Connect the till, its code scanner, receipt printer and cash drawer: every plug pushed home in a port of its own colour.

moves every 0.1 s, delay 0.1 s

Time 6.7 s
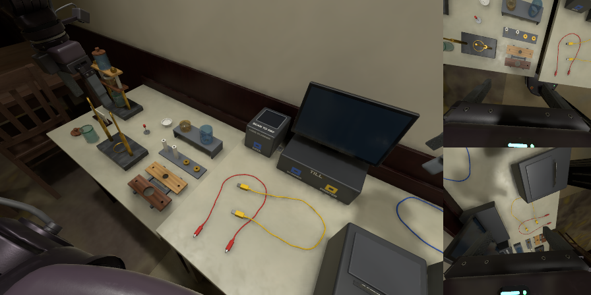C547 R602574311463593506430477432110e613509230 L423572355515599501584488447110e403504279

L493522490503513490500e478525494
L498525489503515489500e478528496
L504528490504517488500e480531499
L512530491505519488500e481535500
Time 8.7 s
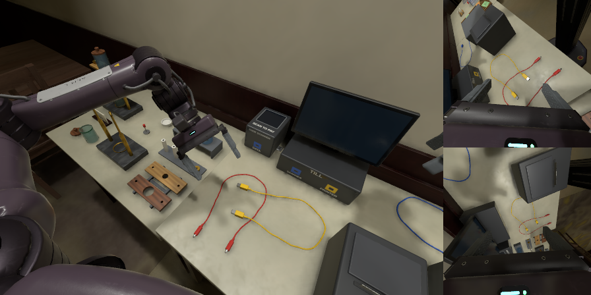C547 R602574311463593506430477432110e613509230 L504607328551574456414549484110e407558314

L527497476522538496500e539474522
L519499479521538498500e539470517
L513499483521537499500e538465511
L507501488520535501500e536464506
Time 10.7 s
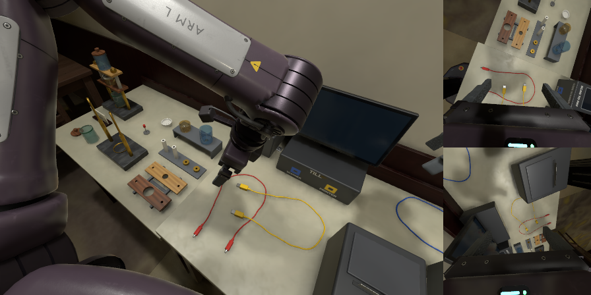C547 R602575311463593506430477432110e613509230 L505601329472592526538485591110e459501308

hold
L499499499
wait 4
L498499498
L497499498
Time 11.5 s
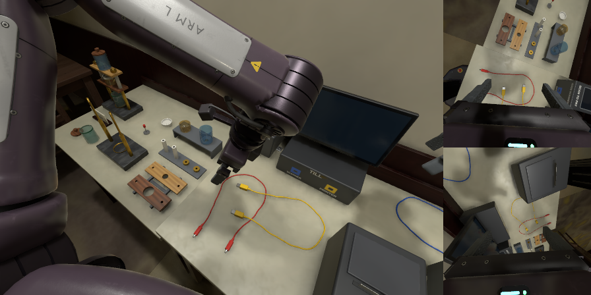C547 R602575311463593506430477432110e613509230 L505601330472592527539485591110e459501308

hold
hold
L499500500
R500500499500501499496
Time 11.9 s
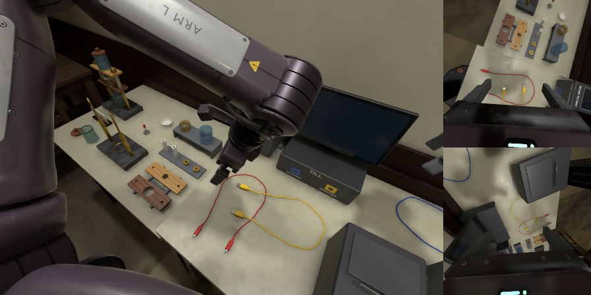C547 R602575311463593506430477432110e613509230 L504601329472592527539485591110e459501308

R506504498502505497500
R510509499506511494486
R503516505510520490500
R492522513513528488474
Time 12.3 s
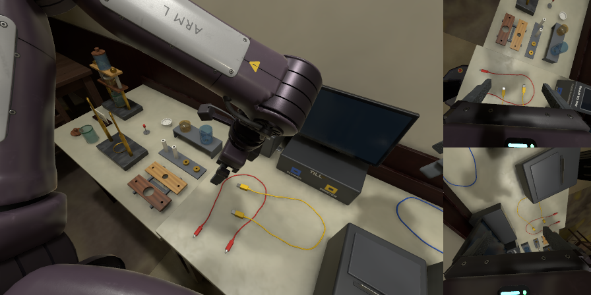C547 R605578311471594516421486441109e617512225 L505601329472592527539485591110e459501307

R481525519513534489500
R473526523512538492484e502506510 L496501500500500500492
R468528524508539498500e493497529 L489506503e500497497
R466530522504539504488e486495544 L484512505500500501469e499496495
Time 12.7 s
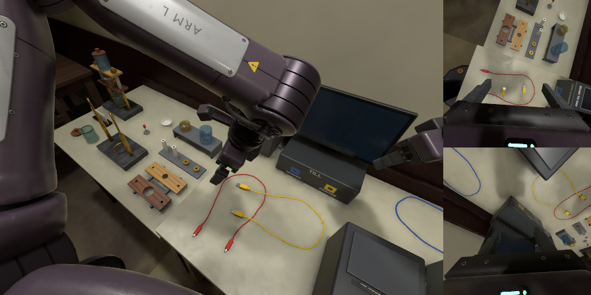C547 R596590321500592540401505489071e621519222 L504601330471592527539485591110e458501308

R465531520501538508500 L490522501499500501500e507504503
R465531519500538511489 L499531494497500502462
R465531519499538513500 L507536489496500503500
R465531519498537515495 L513537487496500503478
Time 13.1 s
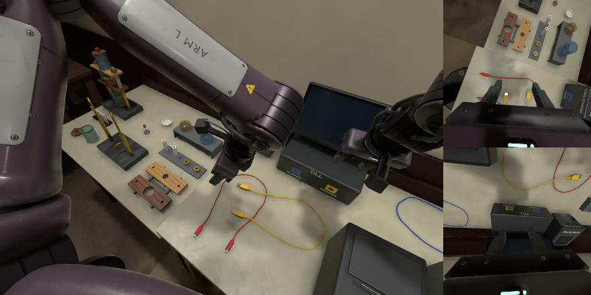C547 R581604330511592537411492546048e615518242 L501612329469592525539489591058e462502309

R464530517496536517500 L517538485497500503500
R464529516493535518500 L519538483497500503500
R465527515490533520500 L523536482496500502500
R465526514488532521500e480530530 L526533482497500502500
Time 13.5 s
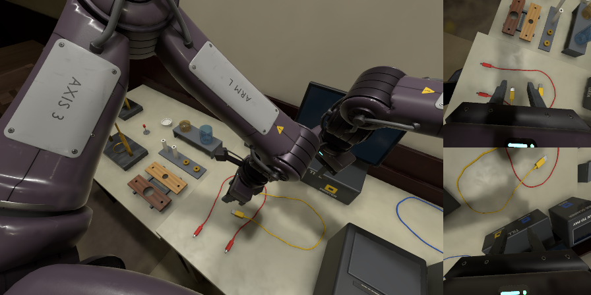C547 R565617338503597524452481586043e605527261 L509630322464591519540496592043e478514313

R464526514487532521500e477529528 L529525482498500501500
R462525516487532520500e476535526 L529515483499500500500
R458525519490532517500e475537523 L517506489
R455525521494532513500 L504501496
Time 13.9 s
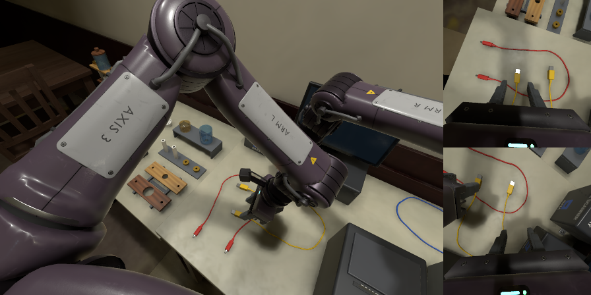C547 R549629345480598508505493600043e596541273 L521639315462591517540499592043e492525311

R455518522497525509500
R461512519499516505500
R477506510500508502500
hold
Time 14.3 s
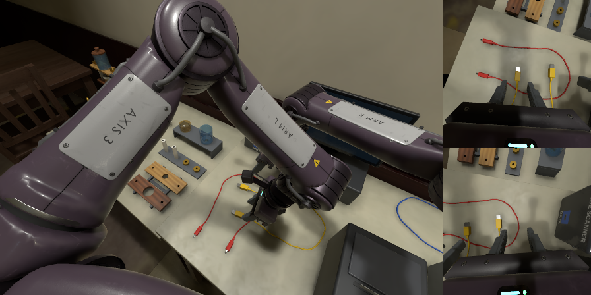C547 R532637353472595511536500593043e584553280 L522639315463591517540499592043e494525311

hold
hold
hold
hold
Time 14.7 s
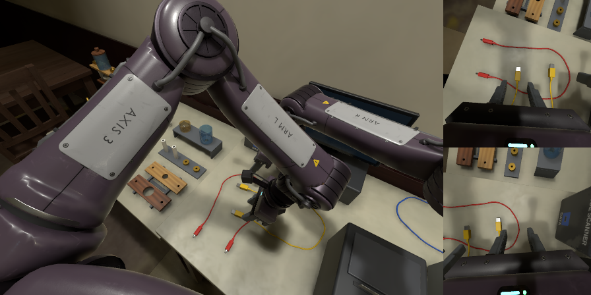C547 R531637354471595511538500593043e583554281 L522639315463591517540499592043e493525311

R499499500
L500499500
R499499499
hold
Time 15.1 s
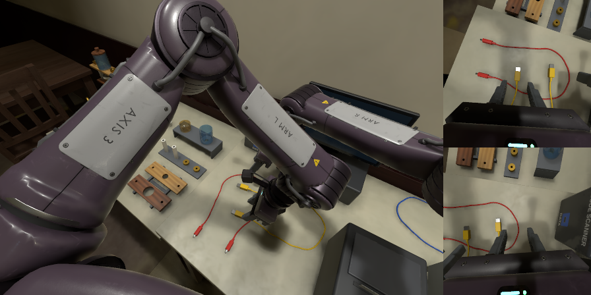C547 R531637355471595512538500593043e583553281 L522639315463591517540499592043e494525311

hold
L497506500499501500497
L496513501
L494519502
L493522503500500500496e499522510
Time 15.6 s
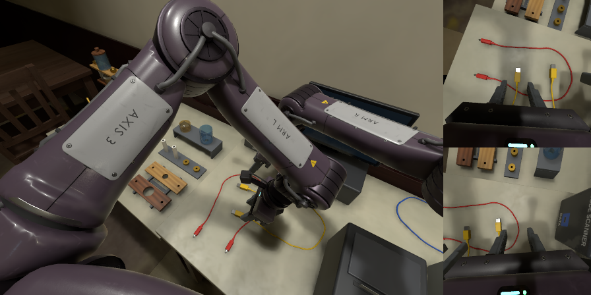C547 R531637355471595512538500593043e583553281 L521641316463591516540500592043e494527312

L492520502e498521510
L493515501e499514506
L496509501
L498505500
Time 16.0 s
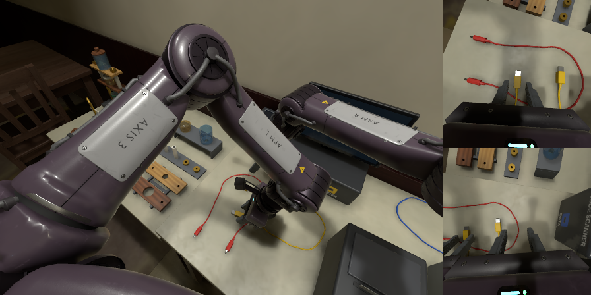C547 R531637354471595512538500593043e583554281 L518651317462591516540501592036e493534315

hold
hold
L499499500500500500464
hold
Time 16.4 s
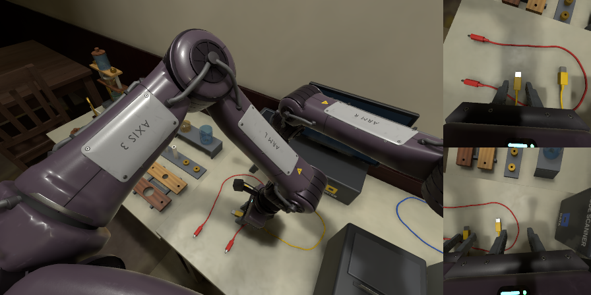C547 R531637355471595512538500593043e583554281 L518653317463591516540500591036e493535315

hold
hold
hold
hold
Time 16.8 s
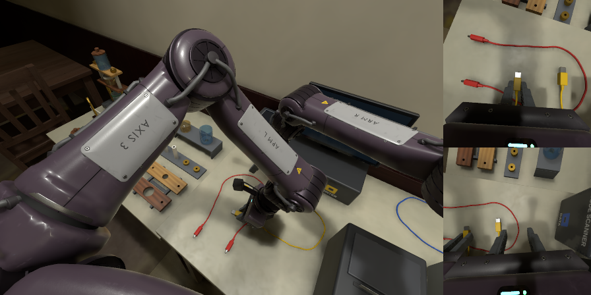C547 R531637355471595512538500593043e583554281 L518653317463591516540501591014e493535315

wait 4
L500500498
hold
hold
hold
L500495499
R499499498 L500489497
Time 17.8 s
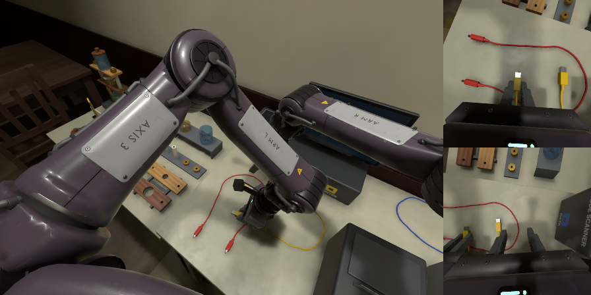C547 R531637355471595512538500593043e583554281 L518653317462591516540501591014e493536315

R498500492 L498480492
R496501484 L495474484
R493503474 L493471475
R491505468 L492472469
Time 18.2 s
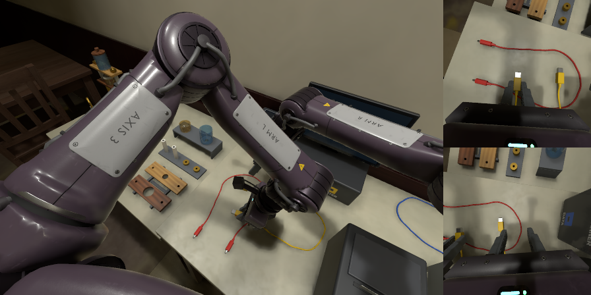C547 R530638351471595512538500593043e585554280 L517645314463591516540500591014e491530315

R493505472 L493478474
R495503481 L495486483e500487493
R497501491 L497494492e502491494
hold
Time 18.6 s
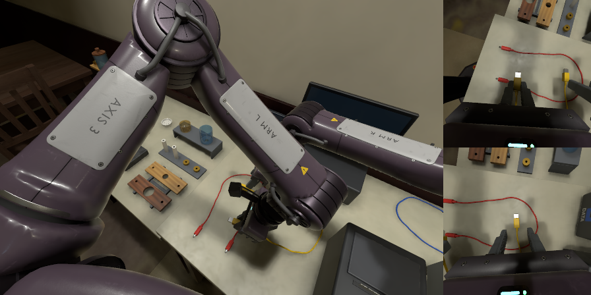C547 R527640341472595512538500593043e593556277 L514635303463591516540500591014e489523313

L499500499
hold
R499500499500501500497
R498505500
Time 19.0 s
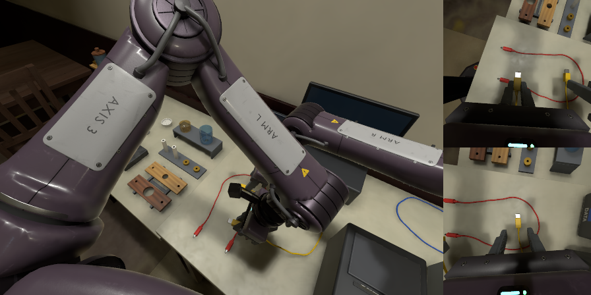C547 R527640340471595512538500593043e593556276 L514635303462591516540501592014e489522313

R497511501
R495519503500501500494
R494523504500502500500e488510506
R495520503
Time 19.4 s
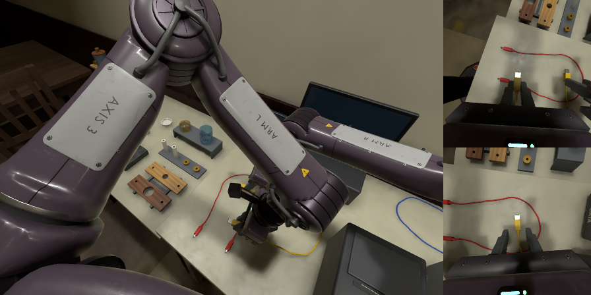C547 R525645341471595512539500592036e591559277 L514635303462591516540501591014e489522313

R495515501
R497510500
R498505500
hold
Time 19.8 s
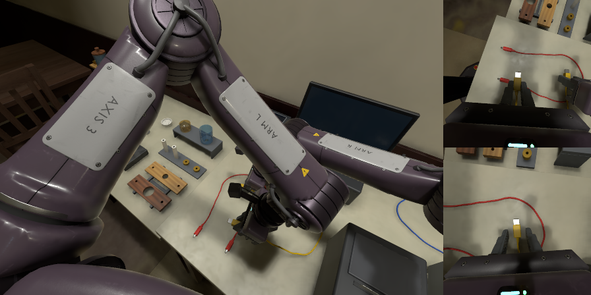C547 R523652342472595512540500592036e588562279 L514635303463591516540501591014e489522313

R499500499
R500499499501500500464
hold
hold
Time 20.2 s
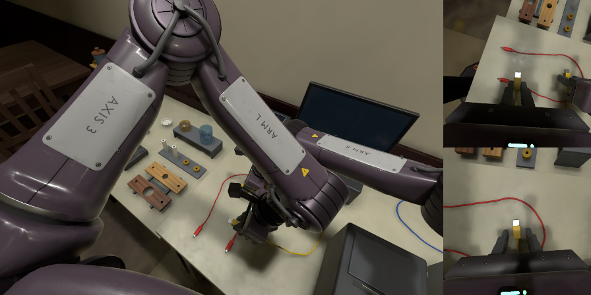C547 R523653342472595513540500592036e587563279 L514635303463591516540501591014e489522313

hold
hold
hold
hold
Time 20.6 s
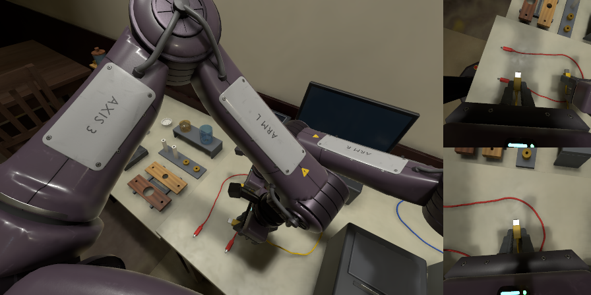C547 R523653342472595513540500592015e588563278 L514635303462591516540501591014e489522313

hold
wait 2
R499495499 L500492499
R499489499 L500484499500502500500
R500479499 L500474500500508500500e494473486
